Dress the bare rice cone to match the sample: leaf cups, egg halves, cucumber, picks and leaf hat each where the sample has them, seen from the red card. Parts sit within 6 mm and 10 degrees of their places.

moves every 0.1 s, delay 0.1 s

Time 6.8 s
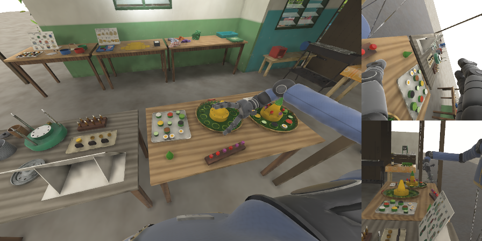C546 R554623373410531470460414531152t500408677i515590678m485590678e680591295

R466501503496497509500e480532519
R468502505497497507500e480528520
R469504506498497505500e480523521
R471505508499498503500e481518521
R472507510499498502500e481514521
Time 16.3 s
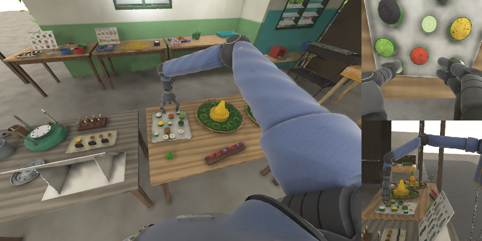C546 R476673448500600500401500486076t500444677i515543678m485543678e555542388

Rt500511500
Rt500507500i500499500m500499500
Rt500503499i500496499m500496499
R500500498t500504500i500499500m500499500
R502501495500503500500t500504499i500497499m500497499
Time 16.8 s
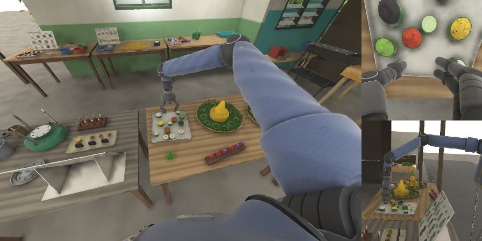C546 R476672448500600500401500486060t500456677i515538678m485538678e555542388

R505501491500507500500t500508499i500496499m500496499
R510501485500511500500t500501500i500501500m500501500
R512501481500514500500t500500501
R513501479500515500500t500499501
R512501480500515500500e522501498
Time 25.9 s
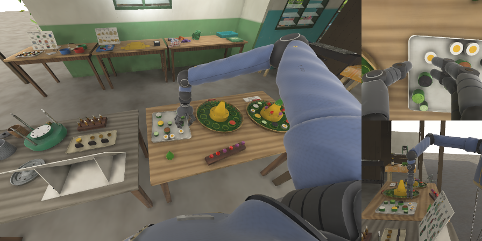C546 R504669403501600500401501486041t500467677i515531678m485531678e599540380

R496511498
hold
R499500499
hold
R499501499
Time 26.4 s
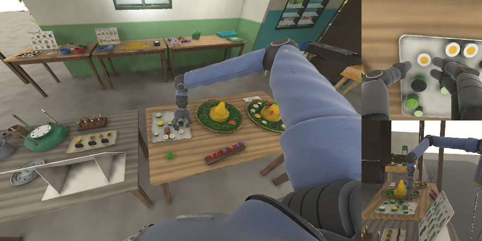C546 R501674402500600500401500486041t500467677i515531678m485531678e596544382

R497505498
R495511497
R496516497
R498518498
R499516499
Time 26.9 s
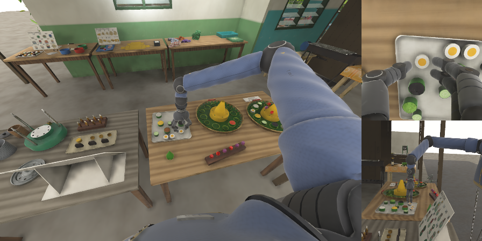C546 R499678402500600500401500486041t500467677i515531678m485531678e594547382

R499512499t500504500i500496500m500496500
R500508498t500505500i500495500m500495500e499502502
R500504499t500505500i500495500
Rt500505500i500495500m500495500
Rt500505500i500495500m500495500
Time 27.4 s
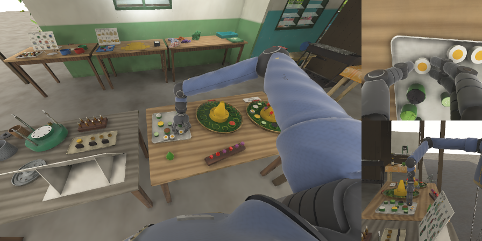C546 R499685402500600500401500486033t500472677i515527678m485527678e593551383

Rt500501500i500499500m500499500
Rt500504498i500497499m500497499
R499499499t500509497i500494498m500494498
R500491499t500512496i500491497m500491497
R503482499
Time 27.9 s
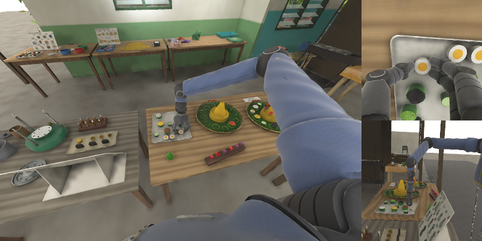C546 R499685402500600500401500486029t500474676i515525678m485525678e593551383

R514476501t500512496i500491497m500490497
R528476502
R541481504
R550487505
R553493506e544493479
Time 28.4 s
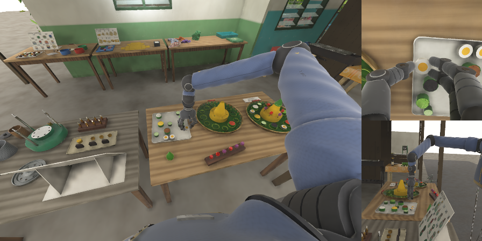C546 R513674404500600500401500486028t500474676i515525678m485525678e606545378

R554496506e542494478
R553498506e541498477
R555498506e542499475
R555501505e539500475
R554500506e536500475
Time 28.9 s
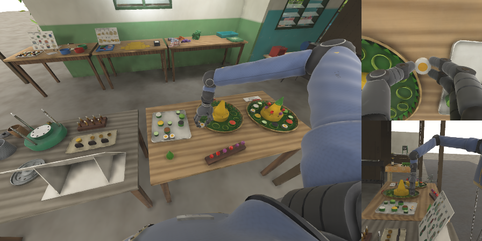C546 R545670407500600500401500486028t500474676i515524678m485525678e633541363

R554500506e535501474
R554501505e532502474
R554502506e530503474
R553504506e529504474
R549506505e524504477
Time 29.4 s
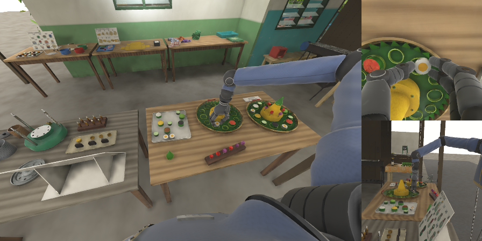C546 R574671411500600500401500486028t500474676i515524678m485525678e651542349

R543509505
R529512503
R517512501
R507508500
hold
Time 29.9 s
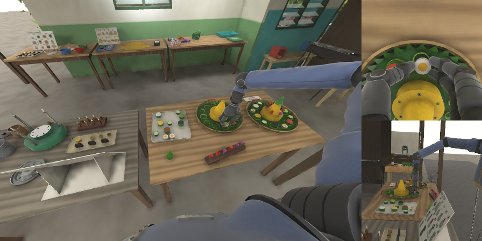C546 R588676413500600500401500486028t500474676i515524678m485525678e656544343

hold
hold
R499504498
R500508498
R500512499
R499513499t500508497i500493498m500493498
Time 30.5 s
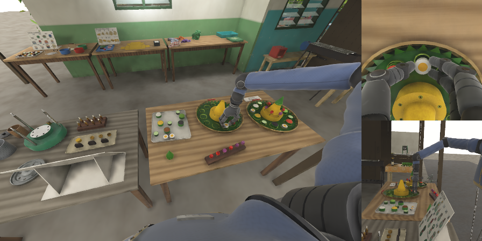C546 R589678413500600500401500486028t500474676i515524678m485525678e656545343

R499510499t500503499i500498499m500498499
Rt500499500i500501500m500501500
R500501499t500498500i500502500m500502500
Rt500497500i500503500m500503500
Rt500496500i500504500m500504500
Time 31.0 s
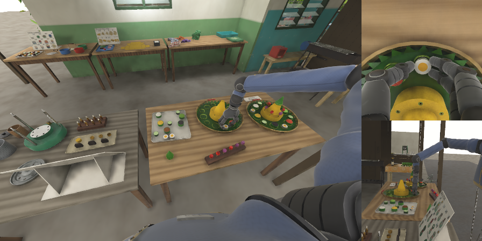C546 R589682413500600500401500486031t500473676i515526678m485527678e656547344

R499500499
Ri500503500
R499498499t500498500
R499490499
R497481499t500496500i500504500m500504500e503490497
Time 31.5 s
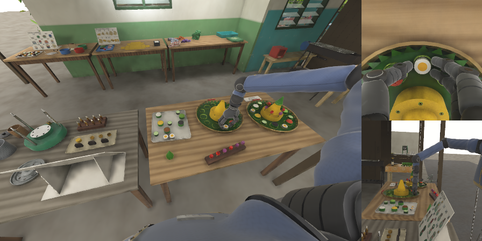C546 R589682413500600500401500486039t500469676i515530678m485530678e656547344

R487474498t500493500i500508500m500508500e497487502
R474472497i500507500m500507500e491487508
R459479496e484491516
R448484496t500498500e475491524
R443492495e470496528
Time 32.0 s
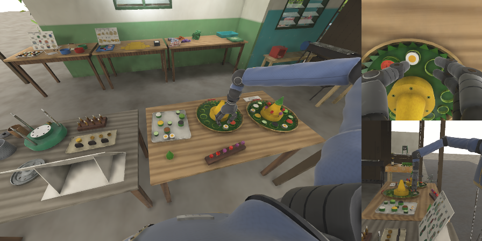C546 R579670412500600501401500486053t500461676i515537678m485537678e653542347

R442496495e467498529
R442498495e465498529
R442499495e463497528
R443500494e461499527
R442500495e460500526
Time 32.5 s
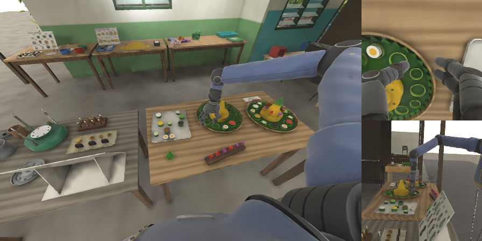C546 R548668410501600500401501486055t500461676i515538678m485538678e634540362

R442500495e458500525
R442500495
R442500495
R442500495e454504521
R443500495e452500519
